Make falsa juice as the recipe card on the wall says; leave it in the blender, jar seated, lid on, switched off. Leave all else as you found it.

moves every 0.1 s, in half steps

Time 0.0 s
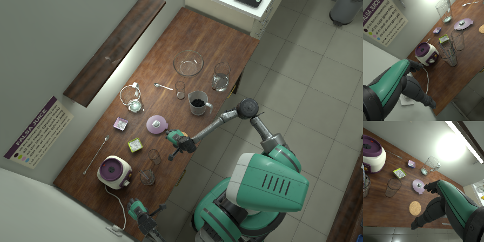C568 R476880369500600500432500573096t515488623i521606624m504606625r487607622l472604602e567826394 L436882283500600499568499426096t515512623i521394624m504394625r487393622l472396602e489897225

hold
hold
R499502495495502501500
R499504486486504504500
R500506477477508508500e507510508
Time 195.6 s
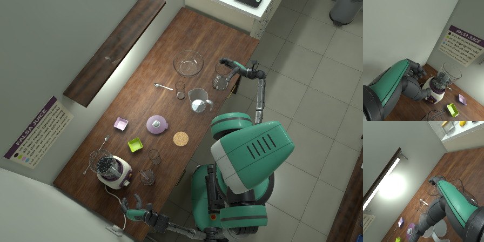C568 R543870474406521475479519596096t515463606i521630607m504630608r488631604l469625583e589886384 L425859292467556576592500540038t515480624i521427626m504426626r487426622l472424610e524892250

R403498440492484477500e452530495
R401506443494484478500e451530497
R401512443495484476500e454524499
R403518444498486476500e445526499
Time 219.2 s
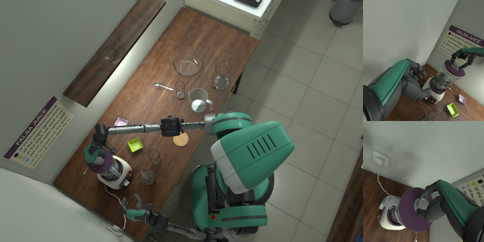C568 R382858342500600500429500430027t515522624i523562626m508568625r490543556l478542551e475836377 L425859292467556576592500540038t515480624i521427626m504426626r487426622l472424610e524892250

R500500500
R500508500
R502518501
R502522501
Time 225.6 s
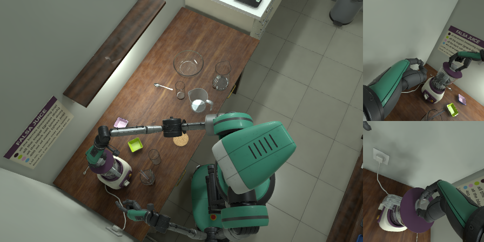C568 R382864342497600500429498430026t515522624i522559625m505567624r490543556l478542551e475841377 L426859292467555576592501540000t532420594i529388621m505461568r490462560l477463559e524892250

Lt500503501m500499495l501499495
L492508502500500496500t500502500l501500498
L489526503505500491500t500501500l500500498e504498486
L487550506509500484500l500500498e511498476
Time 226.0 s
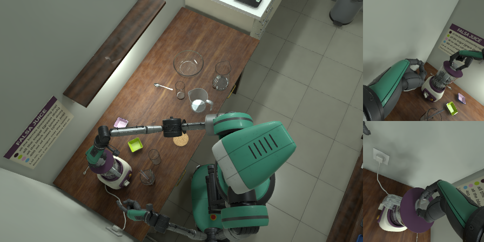C568 R382864342497600500429498430026t515522624i522559625m505567624r490543556l478542551e475841377 L426862293468555577592497540000t533422594i529390622m505460564r490462559l478463556e525892249

L485574510514500476500e513504489
L483588513518500469500e513508510
L480600519520500465500
L480604523520500465500e504502505
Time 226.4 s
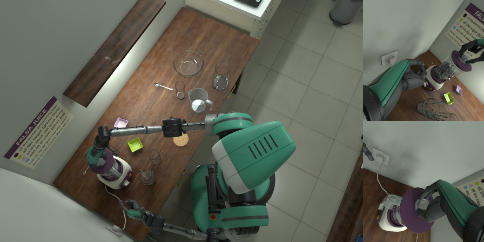C568 R382864342498600500429498430026t515522624i522559624m505567624r490543556l478542551e475841377 L424879296480550584588472538000t533422594i529390622m505460564r490462559l478463555e527893249

L478604526520500465500e499498495
L477604528520500465500e493498505
L477602533520500465500e485496505
L479602536520500465500e480494507
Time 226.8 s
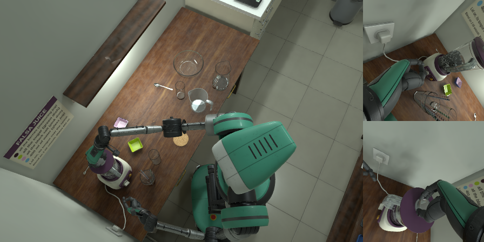C568 R382864342497600500429498430026t515522624i522559624m505567624r490543556l478542551e475841377 L422900302491541591578447532000t533422594i529390622m505460564r490462559l478463555e526892250

L478598538520500465500e472488500
L479594541520500465500e465484505
L480588539517500466500e460480505
L482578538515500470500e460478505
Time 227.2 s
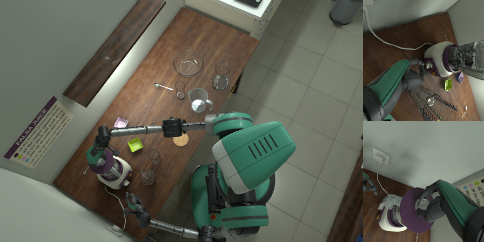C568 R382864342497600500429498430026t515522624i522559624m505567624r490543556l478542551e475841377 L419917311500529596563426523000t533422594i529390622m505460564r490462559l478463555e519889251

L484560532511498476500e464480502
L487544523508498482500e473484503
L490524513e483490502
hold
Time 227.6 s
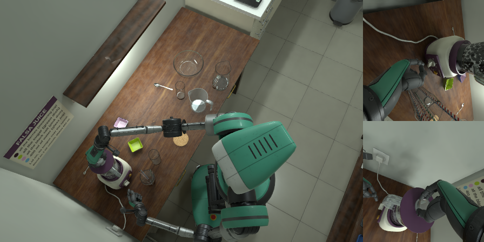C568 R382864342498600500429498430026t515522624i522559624m505567624r490543556l478542551e475841377 L418924315502524597555419519000t533422594i529390622m505460564r490462559l478463555e513886252

L494504499500500500500
hold
hold
hold
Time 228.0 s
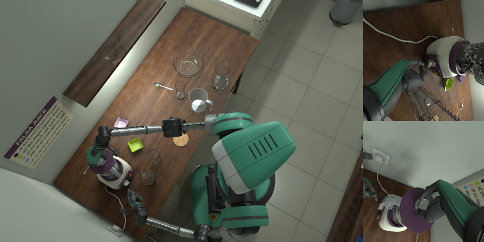C568 R382864342498600500429498430026t515522624i522559624m505567624r490543556l478542551e475841377 L418924314502524597555419519000t533422594i529390622m505460564r490462559l478463555e513886251

L495504501
L492504502
L489506503
L490506501
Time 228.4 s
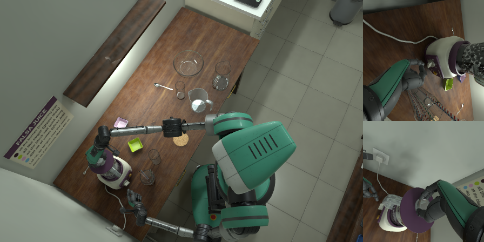C568 R382864342498600500429498430026t515522624i522559624m505567624r490543556l478542551e475841377 L417924315502524597555419519000t533422594i529390622m505460564r490462559l478463555e512886252

hold
hold
hold
hold
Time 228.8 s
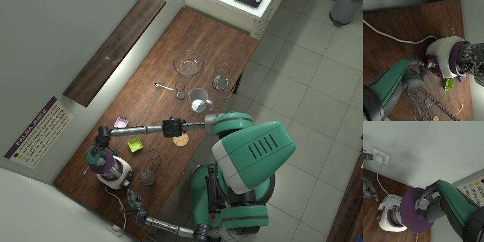C568 R382864342498600500429498430026t515522624i522559624m505567624r490543556l478542551e475841377 L417924315502524597555419519000t533422594i529390622m505460564r490462559l478463555e512886252

L493504500
hold
hold
hold
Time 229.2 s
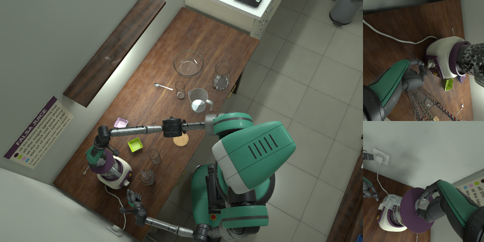C568 R382864342498600500429498430026t515522624i522559624m505567624r490543556l478542551e475841377 L417924314502524597555419519000t533422594i529390622m505460564r490462559l478463555e512886252

L489512507
L482520515
L477520519
L478516518
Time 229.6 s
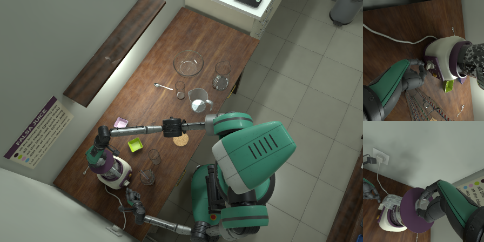C568 R382864342498600500429498430026t515522624i522559624m505567624r490543556l478542551e475841377 L414927317502523597555419519000t533422594i529390622m505460564r490462559l478463555e510884255

L481512517
L483508513
L485502510
L489498507
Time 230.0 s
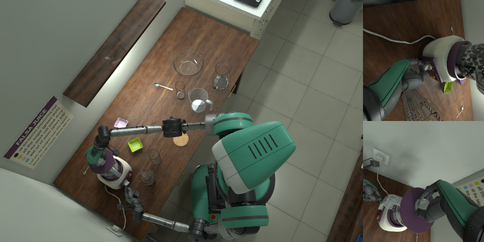C568 R382864342498600500429498430026t515522624i522559624m505567624r490543556l478542551e475841377 L412928320502523597555419519000t533422594i529390622m505460564r490462559l478463555e507883258

L491494504
L495492501
L495492501i500499499
L496492502
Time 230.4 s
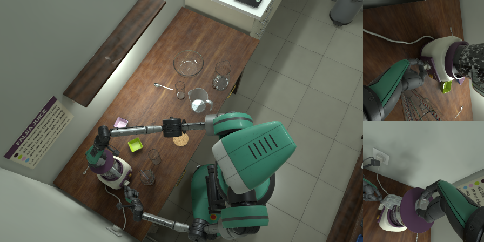C568 R382864341498600500429498430026t515522624i522559624m505567624r490543556l478542551e475841377 L412926320502524597555419519000t533422594i529387620m505460564r490462559l478463555e507883258

L497492505i500502500
L499494506i500505502
L498494508
L498492511i501506502
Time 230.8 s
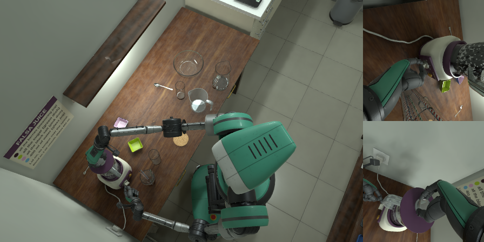C568 R382864341498600500429498430026t515522624i522559624m505567624r490543556l478542551e475841377 L413924321501524597555419519000t533422594i528384619m505460564r490462559l478463555e508883257

L500494512i501508503
L500498512i501508503
L501502510i500506502
L503504511
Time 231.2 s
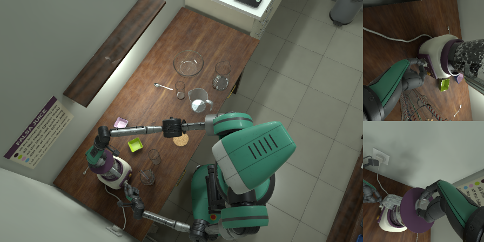C568 R382864341498600500429498430026t515522624i522559624m505567624r490543556l478542551e475841377 L414923322501524597555419520000t533422594i530388620m505460564r490462559l478463555e508884257

L504504514i499507503
L503504515i498506503
Li498507503
Li498508503
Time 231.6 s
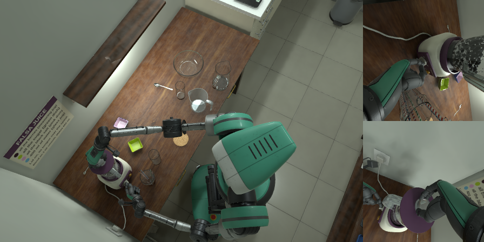C568 R383864341498600500429498430026t516522624i522559624m505567624r490543556l478542551e475841377 L415922324501524597555419519000t533422594i530391622m505460564r490462559l478463555e509884258

Li498506502
Li499499500
hold
L494506503
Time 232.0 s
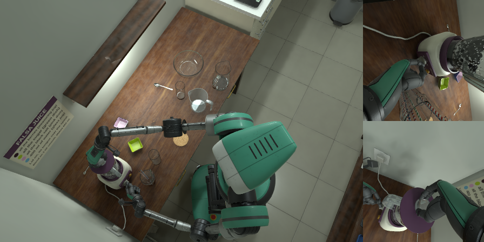C568 R383864341498600500429498430025t516522624i522559624m505566624r490543556l478542551e476841377 L415922324501524597555419519000t533422594i529394623m505460564r490462559l478463555e509884258

Li499497499
hold
Li499497499
Li499496498
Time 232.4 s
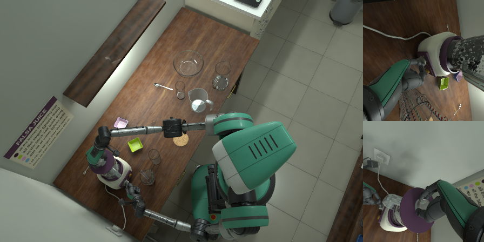C568 R383864341498600500429499430025t516522624i522559624m505566624r490543556l478542551e475841377 L415922325501524597555419519000t533422594i529393622m505460564r490462559l478463555e509884258

Li499496498
Li499496498
Li498496499
hold
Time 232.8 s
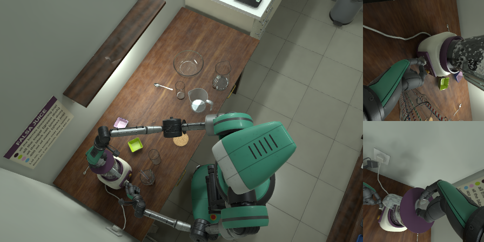C568 R383864341498600500429499430025t516522624i522559624m505566624r490543556l478542551e475841377 L415922324501524597555419519000t533422594i529389621m505460564r490462559l478463555e509884258

hold
hold
Li498500500
hold
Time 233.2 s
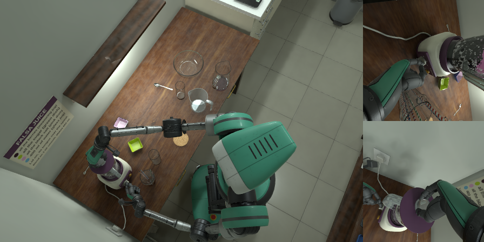C568 R383864341498600500429499430025t516522624i522559624m505566624r490543556l478542551e475841377 L415922324501524597556419519000t533422594i529389621m505460564r490462559l478463555e509884258

L495506501
Li498500500
hold
Li498501500
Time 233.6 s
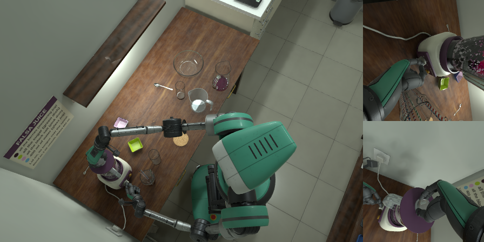C568 R383864341498600500429498430025t516522624i522559624m505566624r490543556l478542551e475841377 L415922324501524597556419519000t533422594i529389621m505460564r490462559l478463555e509884258

hold
hold
hold
Li498501501
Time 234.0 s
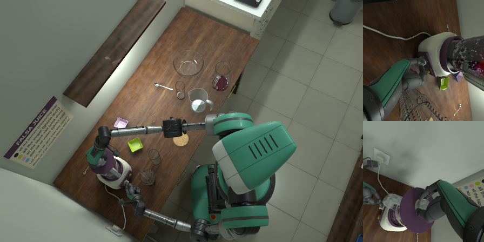C568 R383864341498600500429499430025t516522624i522559624m505566624r490543556l478542551e475841377 L415922324501524597556419519000t533422594i529389621m505460564r490462559l478463555e509884258

hold
Li499502501
hold
hold
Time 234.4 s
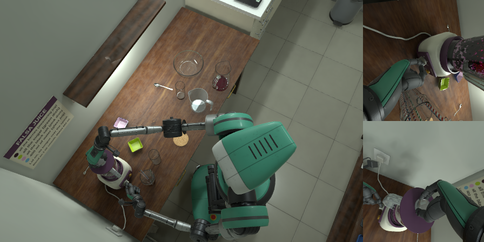C568 R383864341498600500429499430025t517522624i522559624m505566624r490543556l478542551e475841377 L415923324501524597555419519000t533422594i529390621m505460564r490462559l478463555e509884258

hold
hold
Li498502501
hold
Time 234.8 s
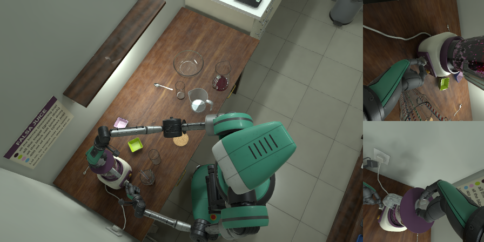C568 R383864341498600500429499430025t517522624i522559624m505566624r490543556l478542551e475841377 L415923324501524597555419519000t533422594i529390621m505460564r490462559l478463555e509884258

hold
hold
hold
hold
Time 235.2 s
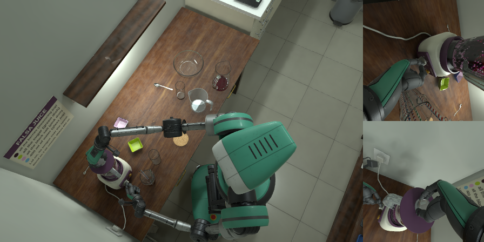C568 R383864341498600500429499430025t517522624i522559624m505566624r490543556l478542551e475841377 L415922324501524597555419519000t533422594i529390621m505460564r490462559l478463555e509884258

Li499502500
Li499502500
hold
hold
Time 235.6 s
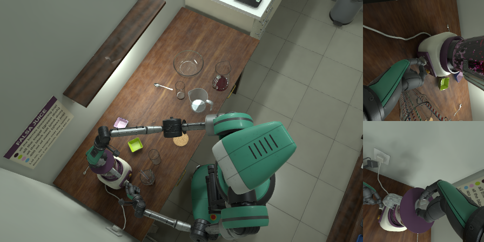C568 R383864341498600500429499430025t517522624i522559624m505566624r490543556l478542551e475841377 L415923324501524597555419519000t533422594i529390621m505460564r490462559l478463555e509884258

Li498503501
hold
hold
hold
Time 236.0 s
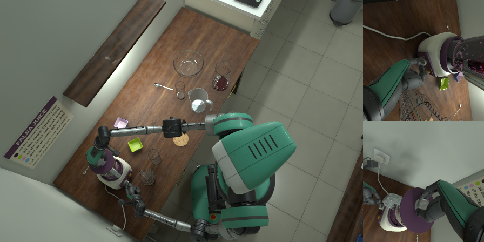C568 R383864341498600500429499430025t517522624i522559624m505566624r490543556l478542551e475841377 L415923324501524597555419519000t533422594i529392621m505460564r490462559l478463555e509884258

hold
hold
Li499502501
hold
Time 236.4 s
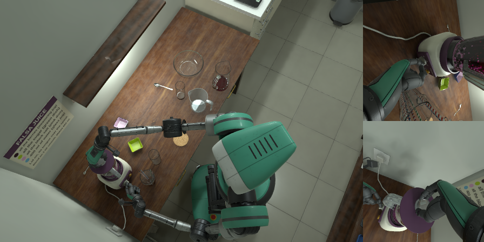C568 R383864341498600500429499430025t517522624i522559624m505566624r490543556l478542551e475841377 L415923324501524597555419519000t533422594i528392622m505460564r490462559l478463555e509884258

Li499501501
Li499500501
Li499499500
hold
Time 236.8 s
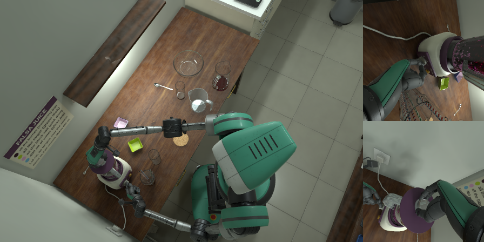C568 R383864341498600500429499430025t517522624i522559624m505566624r490543556l478542551e475841377 L415922324501524597555419519000t533422594i529392622m505460564r490462559l478463555e509884258

hold
Li499499500
Li499498499
hold
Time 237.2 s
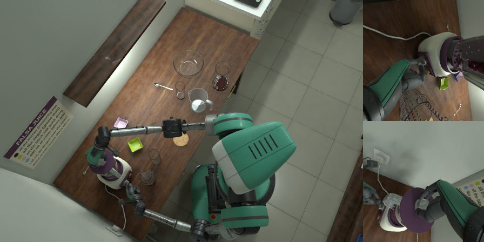C568 R383864341498600500429499430025t517522624i522559624m505566624r490543556l478542551e475841377 L415922324501524597555419519000t533422594i529391622m505460564r490462559l478463555e509884258

hold
Li499498499
hold
Li499498499
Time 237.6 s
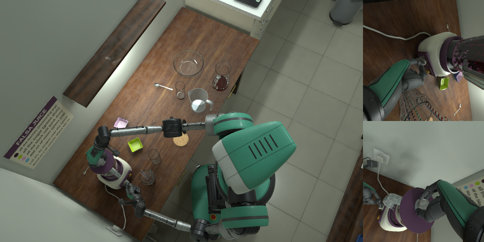C568 R383864341498600500429499430025t517522624i522559624m505566624r490543556l478542551e475841377 L415922324501524597555419519000t533422594i529391621m505460564r490462559l478463555e509884258

hold
hold
Li499498500
hold
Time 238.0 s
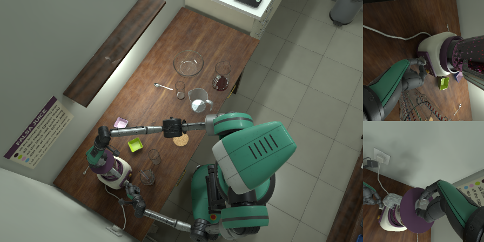C568 R383864341498600500429499430025t517522624i522559624m505566624r490543556l478542551e475841377 L415922325501524597555419519000t533422594i529390621m505460564r490462559l478463555e509884258

hold
hold
hold
hold
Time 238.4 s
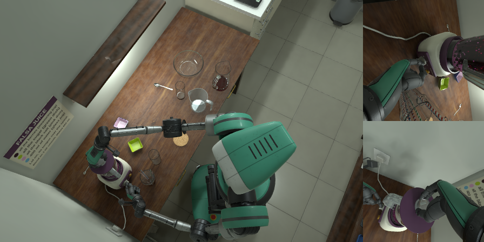C568 R383864341498600500429499430025t517522624i522559624m505566624r490543556l478542551e475841377 L415922324501524597555419519000t533422594i529390622m505460564r490462559l478463555e509884258

hold
Li499498499
hold
hold
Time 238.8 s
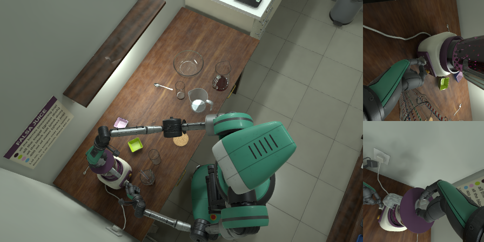C568 R383864341498600500429499430025t517522624i522559624m505566624r490543556l478542551e475841377 L415922324501524597555419519000t533422594i529390621m505460564r490462559l478463555e509884258

hold
hold
Li498499500
hold
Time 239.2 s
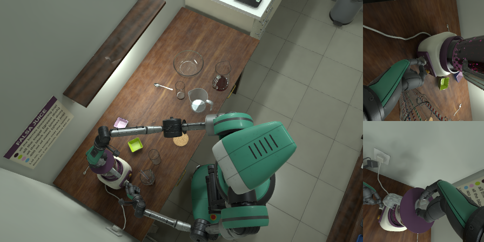C568 R383864341498600500429499430025t517522624i522559624m505566624r490543556l478542551e475841377 L415922324501524597555419519000t533422594i529389621m505460564r490462559l478463555e509884258

Li498500500
hold
hold
hold
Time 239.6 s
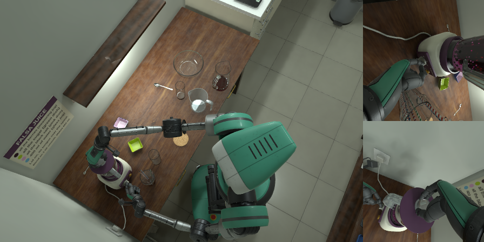C568 R383864341498600500429499430025t517522624i522559624m505566624r490543556l478542551e475841377 L415923324501524597556419519000t533422594i529390621m505460564r490462559l478463555e509884258

hold
hold
Li498500500
hold
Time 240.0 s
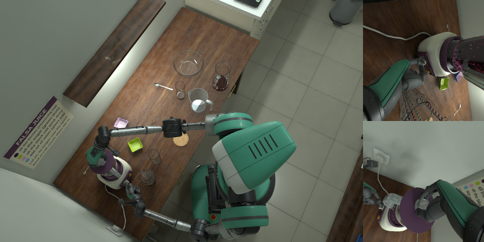C568 R383864341498600500429499430025t517522624i522559624m504566624r490543556l478542551e475841377 L415922324501524597555419519000t533422594i529390621m505460564r490462559l478463555e509884258

Li498501500
hold
hold
hold
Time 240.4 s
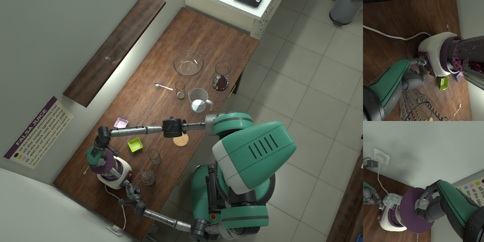C568 R383864341498600500429499430025t517522624i522559624m505566624r490543556l478542551e475841377 L415923324501524597556419519000t533422594i529390621m505460564r490462559l478463555e509884258

hold
hold
hold
Li499501501
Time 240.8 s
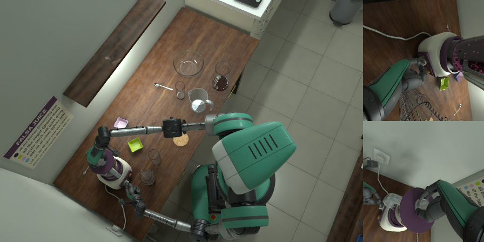C568 R383864341498600500429499430025t517522624i522559624m505566624r490543556l478542551e475841377 L415923324501524597555419519000t533422594i529390621m505460564r490462559l478463555e509884258

hold
hold
hold
hold
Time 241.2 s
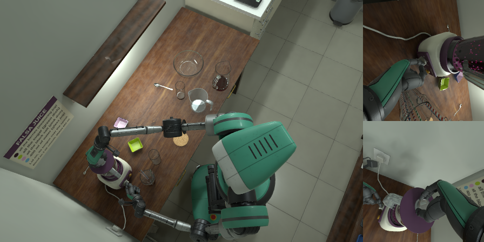C568 R383864341498600500429499430025t517522624i522559624m504566624r490543556l478542551e475841377 L415923324501524597555419519000t533422594i529390622m505460564r490462559l478463555e509884258

hold
hold
hold
hold
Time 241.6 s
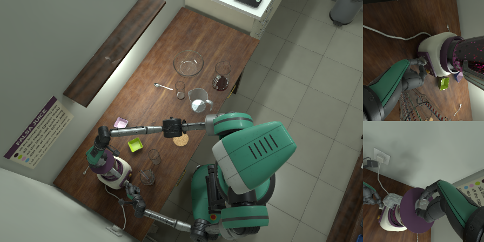C568 R383864341498600500429499430025t517522624i522559624m504566624r490543556l478542551e475841377 L415923324501524597555419519000t533422594i529390621m505460564r490462559l478463555e509884258

hold
hold
hold
hold
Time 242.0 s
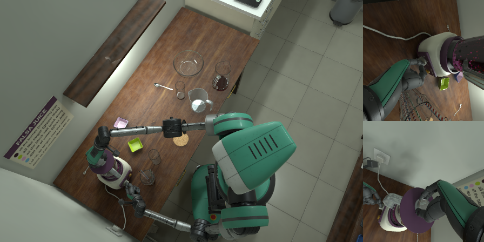C568 R383864341498600500429499430025t517522624i522559624m505566624r490543556l478542551e475841377 L415923324501524597555419519000t533422594i529390622m505460564r490462559l478463555e509884258

hold
hold
hold
hold
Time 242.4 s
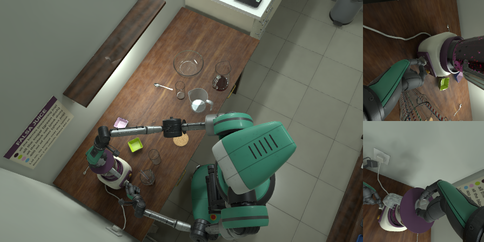C568 R383864341498600500429499430025t517522624i522559624m504566624r490544556l478542551e475841377 L415923324501524597555419519000t533422594i529390622m505460564r490462559l478463555e509884258

hold
hold
Li498501500
hold
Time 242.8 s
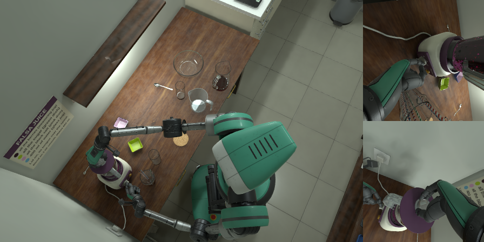C568 R383864341498600500429499430025t517522624i522559624m505566624r490543556l478542551e475841377 L415923324501524597555419519000t533422594i529390621m505460564r490462559l478463555e509884258

hold
hold
hold
Li499501500
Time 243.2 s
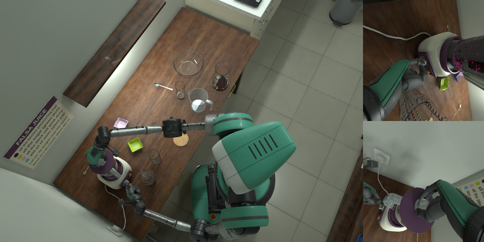C568 R383864341498600500429499430025t517522624i522559624m504566624r490544556l478542551e475841377 L415923324501524597555419519000t533422594i529390621m505460564r490462559l478463555e509884258

hold
hold
Li499502501
Li499503501
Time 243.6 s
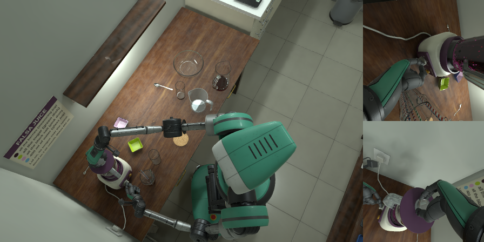C568 R383864341498600500429499430025t517522624i522559624m504566624r490544556l478542551e475841377 L415923324501524597555419519000t533422594i529390621m505460564r490462559l478463555e509884258

hold
hold
hold
Li498502501
